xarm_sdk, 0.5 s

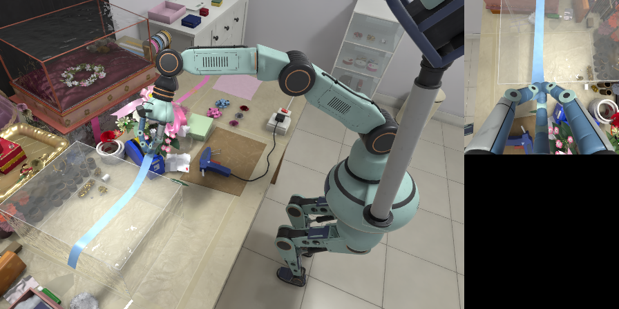R 586 404 270, 1 55 -83, 85 -44 -28, 0, tips 0 -7 148, 6 2 149, -8 5 150. Camera 159 920 925, 22 -66 -72, -91 -39 9
arm.set_servo_cartesian([585.6, 403.5, 269.7, -161.4, -28.5, 53.4])
arm.set_gripper_position(0)
arm.move_thumb(0.0, -7.1, 148.3)
arm.move_index(5.6, 2.2, 149.1)
arm.move_middle(-7.8, 4.8, 149.5)

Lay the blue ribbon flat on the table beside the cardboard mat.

arm.set_servo_cartesian([587.4, 403.7, 327.5, -161.4, -28.5, 53.4])
arm.set_gripper_position(60)
arm.move_thumb(0.0, 7.2, 140.5)
arm.move_index(-13.4, -8.1, 136.8)
arm.move_middle(12.9, -7.8, 136.5)
